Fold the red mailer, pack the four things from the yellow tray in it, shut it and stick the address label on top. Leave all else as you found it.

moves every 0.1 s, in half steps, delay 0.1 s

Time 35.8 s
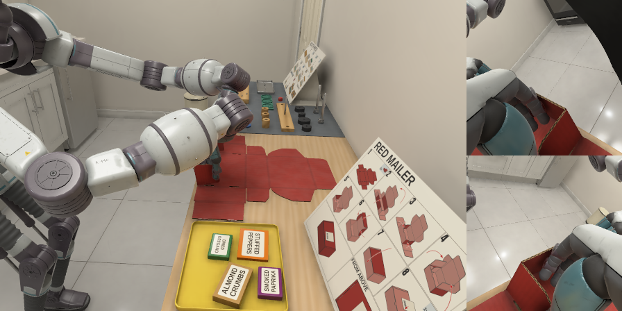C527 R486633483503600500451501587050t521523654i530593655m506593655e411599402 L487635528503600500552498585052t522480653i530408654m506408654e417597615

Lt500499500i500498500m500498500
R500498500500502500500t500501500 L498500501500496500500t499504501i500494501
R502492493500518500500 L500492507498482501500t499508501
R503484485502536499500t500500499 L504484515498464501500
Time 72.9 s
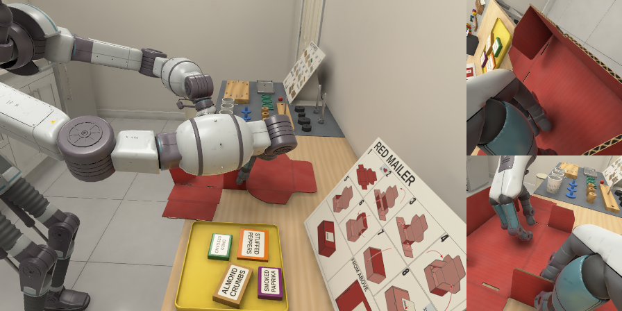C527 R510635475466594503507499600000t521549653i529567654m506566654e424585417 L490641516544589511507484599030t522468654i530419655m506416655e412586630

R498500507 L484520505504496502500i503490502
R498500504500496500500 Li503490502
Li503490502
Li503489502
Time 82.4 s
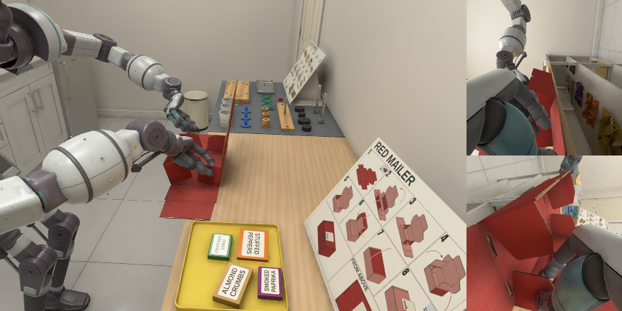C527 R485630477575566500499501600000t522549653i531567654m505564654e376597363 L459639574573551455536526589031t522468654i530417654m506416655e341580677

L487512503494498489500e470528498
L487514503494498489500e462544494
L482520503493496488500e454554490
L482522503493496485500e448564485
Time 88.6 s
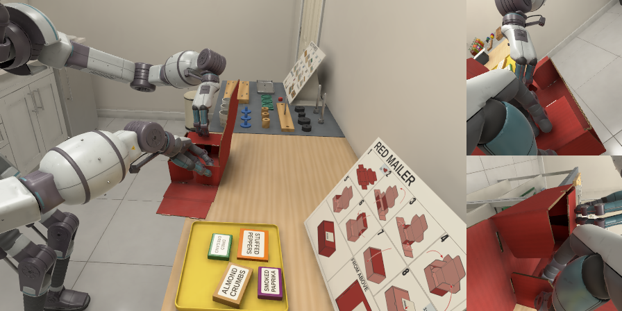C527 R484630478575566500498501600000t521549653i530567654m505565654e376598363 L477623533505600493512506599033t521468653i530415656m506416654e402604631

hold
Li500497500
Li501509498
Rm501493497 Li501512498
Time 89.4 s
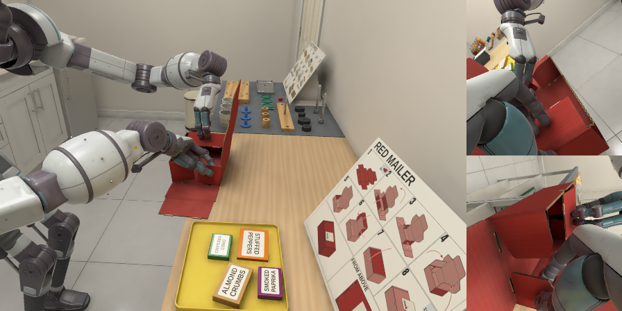C527 R485630477575566500498501600000t522549653i530567654m505565654e376597363 L478625533507600494512505599036t521469653i530409655m506416654e402604631

Rt500499500i500501500m500501500 Li500504499m500500501
Lt501496500i500506499m500501500
Rt501500500i500501500m500501500 L502510503t501494499i500506499m500502499
Ri500501500m500501500
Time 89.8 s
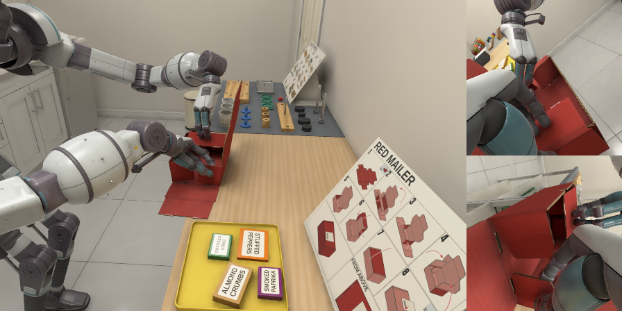C527 R485631477575566500498502600001t521546653i530569654m505567654e376597363 L478625533507600494512505599035t521469653i530411655m506416655e402604631

R503506500500500500500t501496500i500505500m500505500 Li500506499
R503504500t500491500i500510500m500512500
Rt500488500i500512500m500513500 Li500507499
Ri500509500m500511500
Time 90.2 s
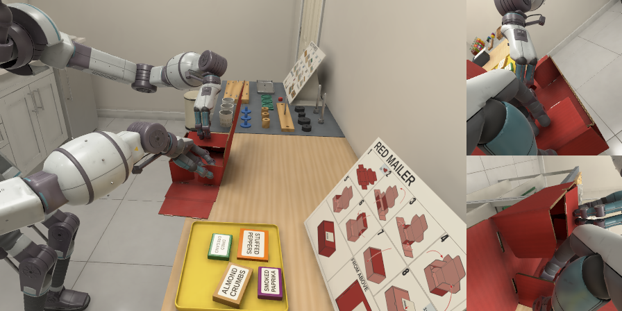C527 R485632477575566500498502600014t522541653i530575654m505574654e376597363 L478625533506600494512505599033t521467653i530411655m506417654e402604631

hold
hold
hold
hold
R500498500
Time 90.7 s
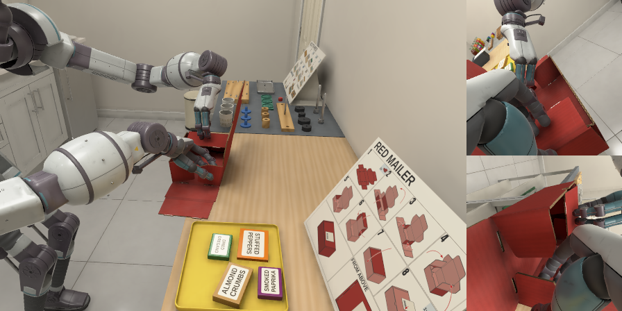C527 R485632477575566500499502600028t521534653i530582654m505582654e376597363 L478625533506600494512505599033t521467653i530411655m506417654e402604631

R496488501
R491474502
R487460503500500503500
R482460506500500510500
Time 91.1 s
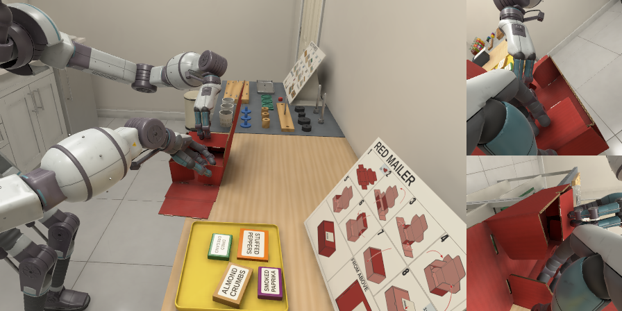C527 R483627477575566500499502600028t521534653i530582654m505582654e376596363 L478625533506600494512505599033t521467653i530411655m506417654e402604631

R476472508500498520500
R473484511502496529500
R471490512501494534500
R471492512501494537500
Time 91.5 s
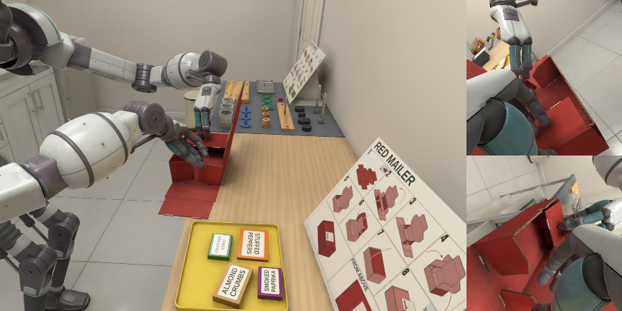C527 R477622479563577502496500600028t521534653i530582654m505582654e379592362 L478625533506600494512505599033t521467653i530411655m506417654e402604631

R471494512501494537500
R471498512501494537500
R476502511501496534500e525488516
R485514509500496530500
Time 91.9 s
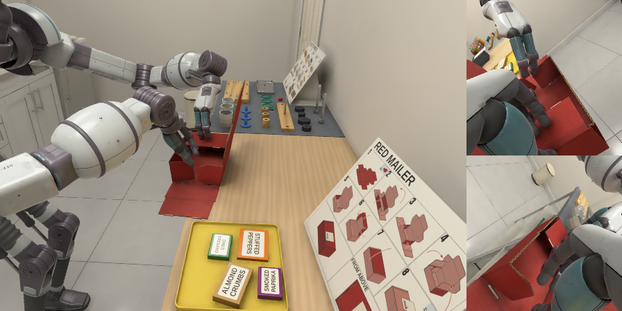C527 R469621482541591505491498600028t521534653i530582654m505582654e384589365 L478625533506600494512505599033t521467653i530411655m506417654e402604631

R494532505501498524500
R502548503499500518500
R507552500498500514500
R506542501499500511500 Li500505499
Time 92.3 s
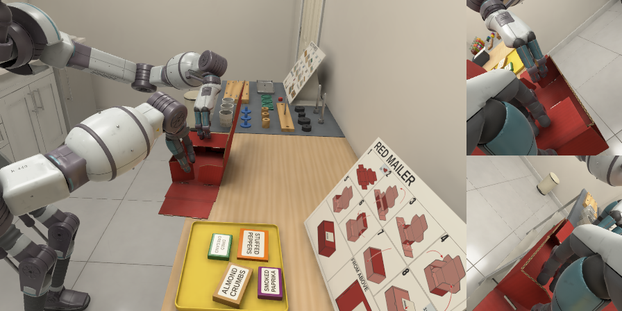C527 R467629483526597505491497600028t521534653i530582654m505582654e388590369 L478625533506600494512505599032t521467653i530412655m506417654e402604631

R503524500
hold
R502500499500500500500
hold
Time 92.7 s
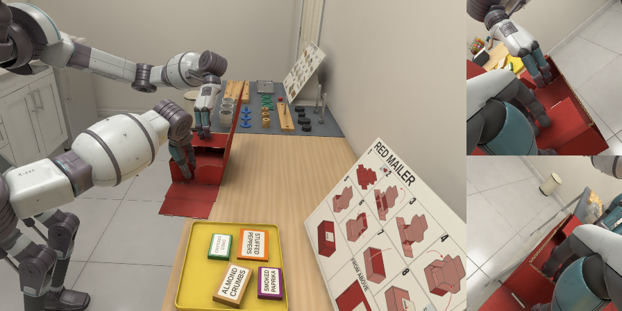C527 R468633483522597505491497600028t521534653i530582654m505582654e389592370 L478625533506600494512505599032t521467653i530412655m506417654e402604631

hold
R501502502
hold
R501500502
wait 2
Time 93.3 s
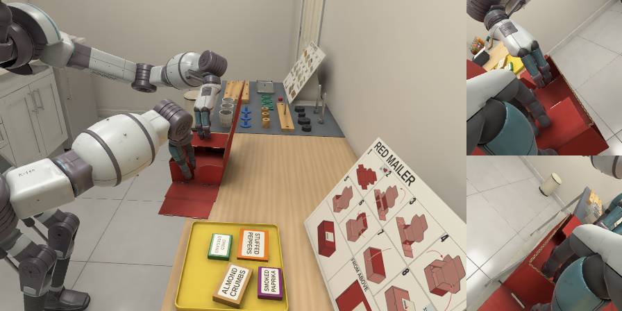C527 R468633483522597505491497600028t521534653i530582654m505582654e389592371 L478625533506600494512505599032t521467653i530412655m506417654e402604631

hold
Rt500504500i500498500m501497500
Rt500505500i500496500m501495500
Rt500505500
Rt500505500i500496500m500495500
Rt500504500i500496500m500495500
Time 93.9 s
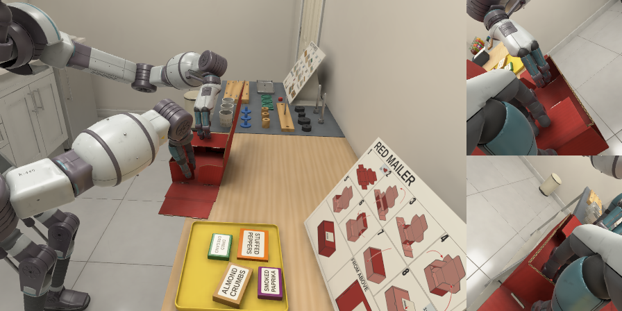C527 R468633483522597505491497600020t522538653i530578654m506578654e389592371 L478625533506600494512505599032t521467653i530412655m506417654e402604631

Rt500504500m500495500
Rt500504500i500496500m500495500
Rt500504500i500496500m500495500
Rt500504500i500496500m500495500
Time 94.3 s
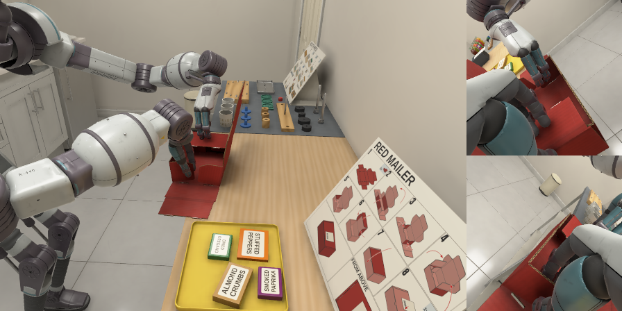C527 R468633483522597505491497600010t522543653i530574654m506572655e389592371 L478625533506600494512505599032t521467653i530412655m506417654e402604631

Rt499504500i500496500m500495500
Rt499504500i500496500m500495500
Rt499500500i500496500m500499500
Ri500495500
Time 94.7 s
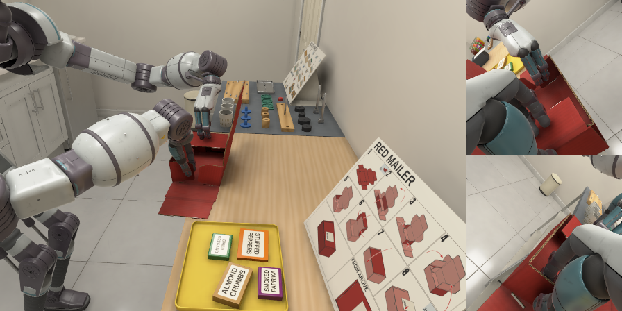C527 R468633483522597505491497600002t521546654i530569654m506567655e389592371 L478625533506600494512505599032t521467653i530412655m506417654e402604631

Rt500502499i500499500m500498499
Rt501511497i499496498m500495498
Rt502520494i499491496m500493497
Rt503527490i499486494m500491496
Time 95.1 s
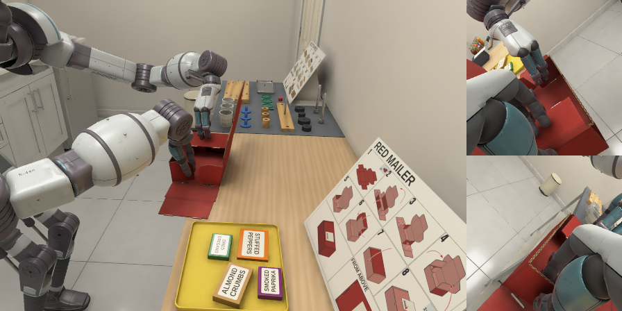C527 R468633483522597505491497600000t521547653i530567654m506566655e389592371 L478625533506600494512505599032t521467653i530412655m506417654e402604631

Rt503525490
Rm501490495
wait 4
R500498500
hold
hold
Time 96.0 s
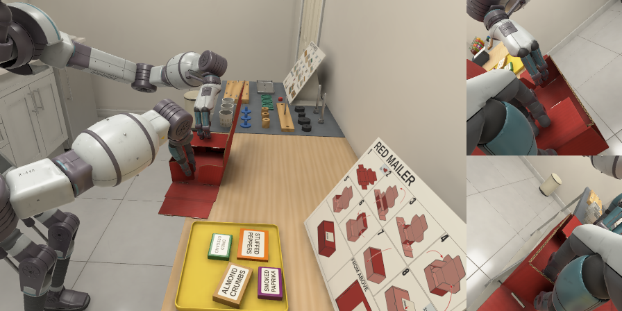C527 R468633483522597505490497599000t521549653i530566654m506566655e389592371 L478625533506600494512505599032t521467653i530412655m506417654e402604631

hold
R504502499501504504500
R506504495502510509500
R508506494503512510500
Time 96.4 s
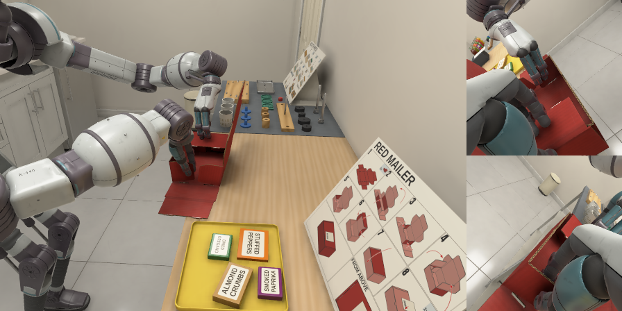C527 R468633483520598505493496600000t521549653i530566654m506566655e389592371 L478625533506600494512505599032t521467653i530412655m506417654e402604631

R506508495502510509500
R506508495500510510500
R506508495500510510500
hold
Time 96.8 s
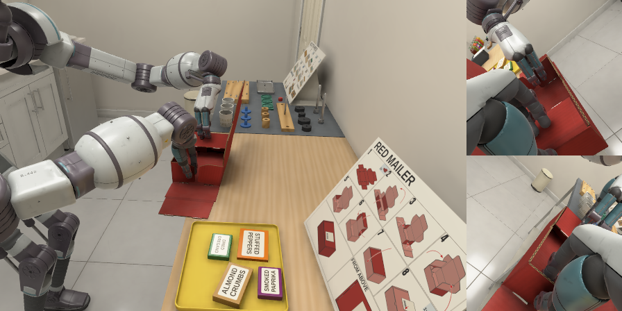C527 R469634481513599505501495600000t521549653i530566654m506566655e389592371 L478625533507600495512504599031t521467652i530413655m506417654e402604631

hold
hold
L500516503504500495500i500504499
L499526506507500492500
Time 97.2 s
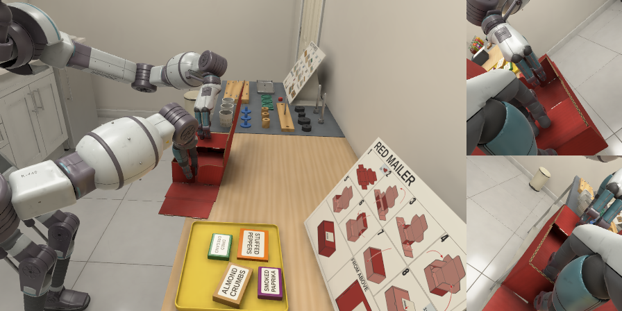C527 R469634481512599505502495600000t521549653i530566654m506566655e389592371 L478625533507600495512504599031t522467652i530414655m506417654e402604631

L500532507508500497500
L503530510t500497500
L503524508
Rt502523491 L502516506501498502500
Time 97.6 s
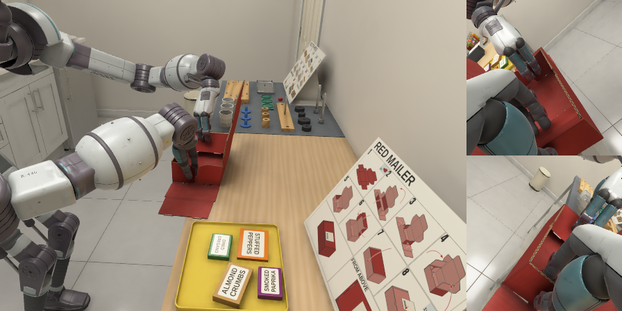C527 R469634481512599505502495600000t521549653i530566654m506566655e389592371 L478629535510599498512501599027t522465652i530417654m506417653e401604632

hold
hold
hold
L505530504
L508548504
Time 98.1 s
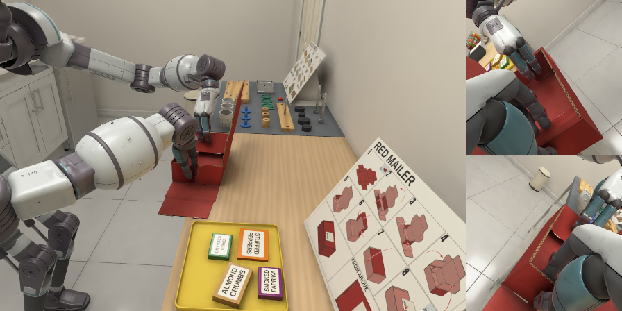C527 R469634481512599505502495600000t521549653i530566654m506566655e389592371 L478629535510600498511501599027t522464653i530417654m506417653e400605632

L508558504
L508562507
L507558510501500502500
L507550512498500504500
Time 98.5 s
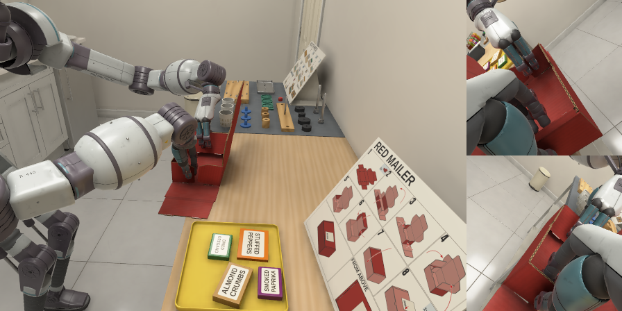C527 R469634481512599505503495600000t521549653i530566654m506566655e389592371 L479635533510599496512503599035t521468653i530413654m505412654e399608631

L507544515495500504500e488510507
L505540514495498504500
L505538514500498503500
hold
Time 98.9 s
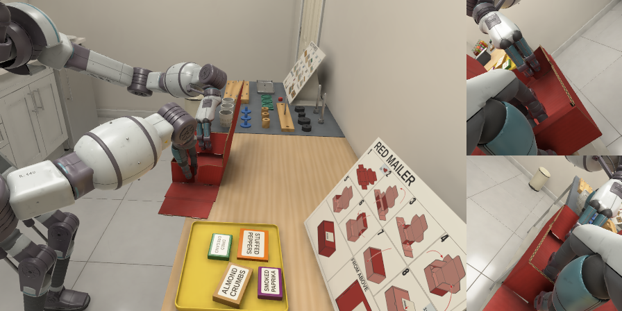C527 R469634481512599505503495600000t521549653i530566654m506566655e389592371 L479637533509599488512511599037t521468653i530411654m505411654e397609632

hold
Rt501518494i500490496m500492497 L503516508513500500500
Rt500506498i500496499m500497499 L502498506516500501500
Rt500499500i499500500m500501500 L501482504516500501500
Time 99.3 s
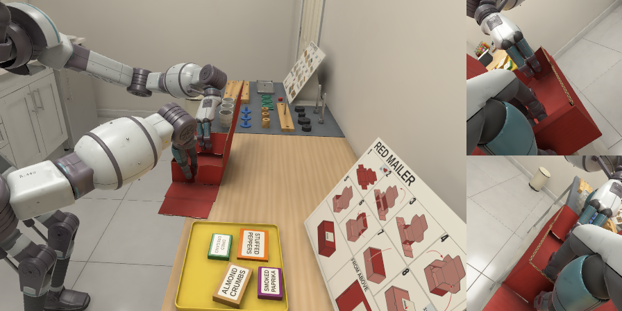C527 R469634481512599505502495600000t521549653i530567654m506566655e389593371 L479636534508599489512510599038t521469653i530411654m505411655e397609632

R502500499i499500500 L498468501514500499500
R499486498i500500499m500502500e502488496 L498466497510500497500t500491498
R500470500t500500499i501501500m500502500e504482495 L498480497507500500500t500490498i500506499
R504456499500502497500t500498499i501503499m500504500e505482496 L497492500t500489497
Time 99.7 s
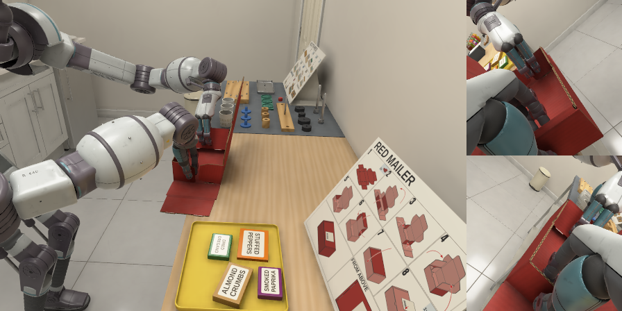C527 R469633481512599505502495600001t521546654i529569655m506567655e390592371 L479631534509600497512502599037t521470654i530413654m505413655e401605632

R512450499500504493500t500493500i500507500m500508500e504478495 Lt500488497i500507499
R524458495498506484500t500489500i500510500m500510500 Lt500487497i500508499
R535470490499510476500t500489501i500512501m500511500 L500500500m501505499
R540484490498512471500t500493500i500507500m500508500 Lt500487497i500508498
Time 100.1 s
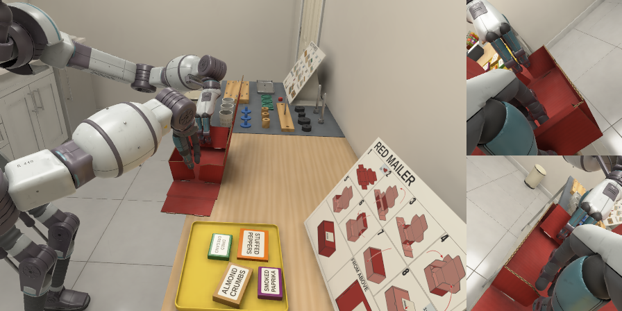C527 R472623481518598503505496600014t521541653i530575654m506575655e390587370 L479630534509600498512501599035t522469653i530413654m505414655e401604632

R540492490498512471500 Lt500486497i500509498
R531512494500508477500 Lt500484496
R520534497499504483500
R513550497499502488500
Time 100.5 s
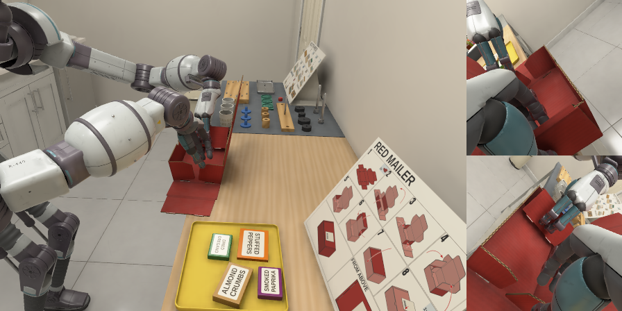C527 R481622479536593501512495599028t521534653i530582654m506582655e388587368 L479630534509600498512501599034t522469653i530414654m506415655e401604632

R509550498498500491500 Li500509498m500505498
R503532498 Lt500485497
R500512500 L500500500t500486497
hold
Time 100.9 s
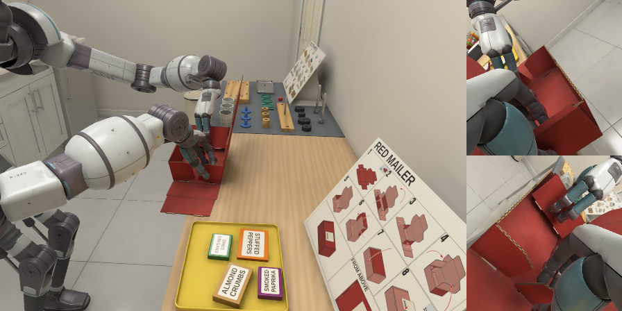C527 R483631478542591500513495599028t521534653i530582654m506582655e386592368 L479630534509600498512501599034t521468653i530414654m506415655e401604632

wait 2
Lt500487497i500508498m500505499
hold
R499500498 L497500500
hold
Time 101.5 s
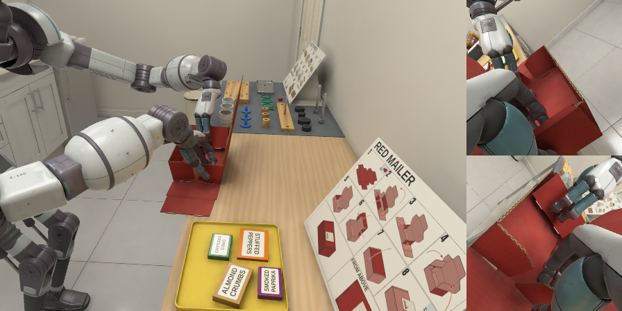C527 R483631478542591499513495599028t521534653i530582654m506582655e386592368 L479630534509600498512500599034t521468653i530414654m506415655e401604632

hold
hold
R501502502t500504500i500498500m500496500 L500506500t500494499i500504500m500502500
R501502504t500505500i500497500m500495500 L500510497t501500500i500500501m500501500
R501500504t500505500i500497500m500495500 L500512497t500501500i500499500m500499500
